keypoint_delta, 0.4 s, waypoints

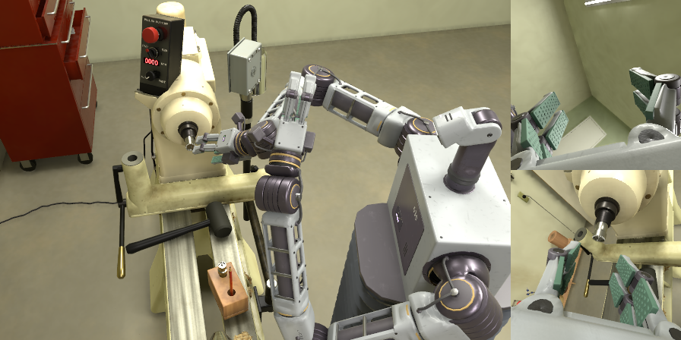R -122 849 954, -66 58 48, 71 69 15, 56. L 97 544 808, 20 -53 83, 1 -84 -54, 98. Camera 1232, 1 70 72, 100 -1 0

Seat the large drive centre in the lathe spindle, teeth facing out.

done
